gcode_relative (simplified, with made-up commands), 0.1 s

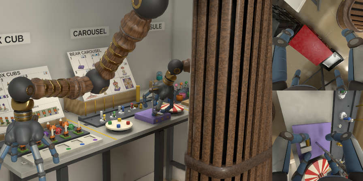R 552 -236 865, 46 8 -89, 67 -69 29, 79, tips 0 -51 179, 48 0 178, 0 48 178, -48 3 178. L 249 653 901, 0 0 -100, 0 -100 0, 195, tips 0 110 179, 110 0 179, 0 -110 179, -110 0 179. Base. Camera -886 1140 1487, 73 -63 -25, -65 -76 0

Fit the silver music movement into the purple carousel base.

T1 G91 G1 X-6.8 Y-0.6 Z6.2 A0.0 B0.0 C0.0 S81.4
